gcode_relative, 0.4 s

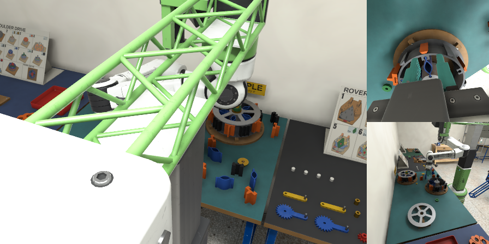R 566 258 156, 1 -1 -100, -58 -81 1, 32. Base. Camera -443 -203 984, 73 31 -60, 39 -92 0

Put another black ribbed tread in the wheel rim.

G91 G1 X73.6 Y-75.8 Z0.4 A-1.0 B-1.3 C-3.4 S59.1
